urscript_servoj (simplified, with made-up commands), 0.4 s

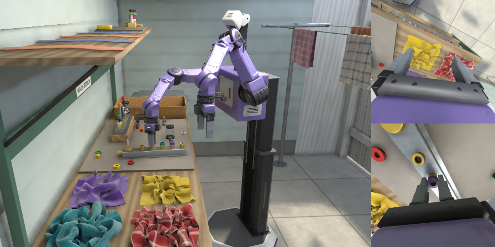R joints 96 5 65 67 81 83 64, 556 6 83, 0 0 -100, -51 -86 0, 26. L joints 157 -14 -42 112 49 -73 -31, 404 426 291, 0 0 -100, 0 100 0, 94. Torso joints 814. Base. Camera 823 1552 749, -27 -90 -33, -96 28 0
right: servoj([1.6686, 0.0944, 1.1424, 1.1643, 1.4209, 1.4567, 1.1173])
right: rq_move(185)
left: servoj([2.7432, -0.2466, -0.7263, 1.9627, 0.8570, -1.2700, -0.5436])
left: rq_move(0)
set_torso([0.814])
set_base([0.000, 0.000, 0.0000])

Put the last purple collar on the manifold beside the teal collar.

right: servoj([1.6675, 0.0940, 1.1418, 1.1633, 1.4207, 1.4561, 1.1174])
right: rq_move(158)
left: servoj([2.7442, -0.2469, -0.7267, 1.9637, 0.8569, -1.2702, -0.5440])
set_base([0.000, 0.000, -0.0005])
